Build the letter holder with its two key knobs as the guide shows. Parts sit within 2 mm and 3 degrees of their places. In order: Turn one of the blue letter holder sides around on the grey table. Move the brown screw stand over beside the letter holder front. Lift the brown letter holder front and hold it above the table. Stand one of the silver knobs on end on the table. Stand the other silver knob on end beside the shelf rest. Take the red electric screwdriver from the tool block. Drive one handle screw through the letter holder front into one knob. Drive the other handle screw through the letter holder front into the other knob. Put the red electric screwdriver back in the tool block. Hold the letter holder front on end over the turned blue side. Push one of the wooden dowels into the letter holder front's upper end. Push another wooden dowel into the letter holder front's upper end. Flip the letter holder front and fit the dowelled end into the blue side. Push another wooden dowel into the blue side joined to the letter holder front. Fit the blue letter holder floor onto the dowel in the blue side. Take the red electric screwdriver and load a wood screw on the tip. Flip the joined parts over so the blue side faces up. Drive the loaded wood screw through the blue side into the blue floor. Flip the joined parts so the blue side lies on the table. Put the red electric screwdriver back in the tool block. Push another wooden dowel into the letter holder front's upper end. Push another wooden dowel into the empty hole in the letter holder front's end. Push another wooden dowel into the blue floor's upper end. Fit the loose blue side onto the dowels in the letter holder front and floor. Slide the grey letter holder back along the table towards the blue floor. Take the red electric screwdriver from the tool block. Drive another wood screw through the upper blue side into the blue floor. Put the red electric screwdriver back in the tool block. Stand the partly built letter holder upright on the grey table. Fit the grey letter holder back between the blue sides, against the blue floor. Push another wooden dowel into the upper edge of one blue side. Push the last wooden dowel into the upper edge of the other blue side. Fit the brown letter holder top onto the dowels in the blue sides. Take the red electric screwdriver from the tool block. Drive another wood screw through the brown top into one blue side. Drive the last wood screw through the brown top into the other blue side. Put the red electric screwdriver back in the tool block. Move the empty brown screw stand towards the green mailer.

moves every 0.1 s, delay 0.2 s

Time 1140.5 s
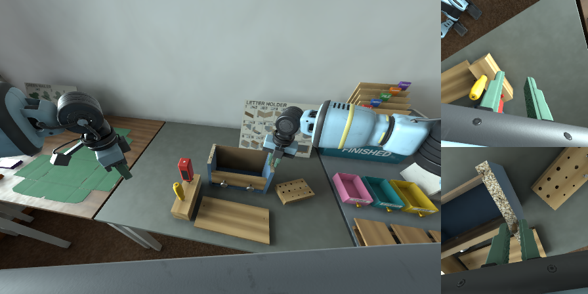C545 R550619348500600500592500460015e605546299 L421595322500600500438500579030e365527270 E497545

R501497500
hold
hold
R500500500500500500485
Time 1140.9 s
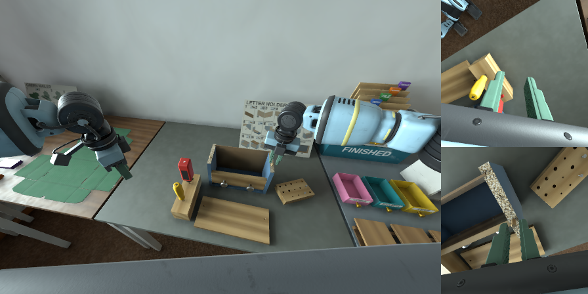C545 R550616348500600500592500460015e606544299 L421595322500600500438500579030e365527270 E497545

hold
hold
hold
R500501500
